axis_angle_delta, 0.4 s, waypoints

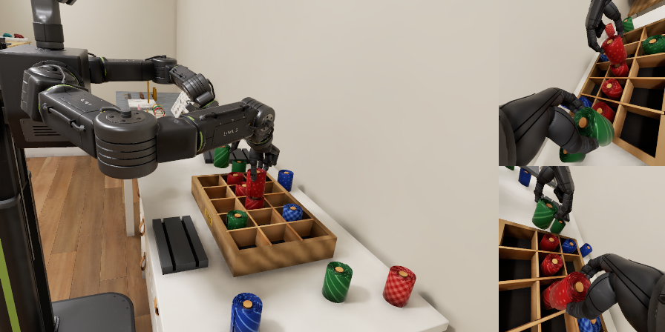R 544 -284 154, 0 1 -100, 70 71 1, 46, tips 12 11 104, 20 70 105, 5 68 105, -9 35 47, -18 35 43. L 510 -70 155, 0 1 -100, -86 52 0, 46, tips 13 -9 104, 20 -68 105, 4 -68 105, -9 -36 47, -19 -35 43. Base. Camera 206 -1014 488, 36 86 -36, 93 -36 9

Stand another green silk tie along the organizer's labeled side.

right position: 0.6 -7.0 -1.9; rotation: -0.97 0.11 -0.21 0.2; gripper: 3.1; thumb: 0.2 2.8 -0.7; index: 0.0 -1.6 -0.2; middle: 0.0 -1.3 -0.3; ring: 0.0 0.0 0.0; little: 0.0 0.0 0.0
left position: -4.2 -11.8 -1.5; rotation: -0.03 0.00 -1.00 12.6; gripper: 3.1; thumb: 0.2 -2.9 -0.7; index: -0.1 1.5 -0.3; middle: 0.0 1.4 -0.3; ring: 0.0 0.0 0.0; little: 0.0 0.0 0.0
base: 0.0 0.0 0.0
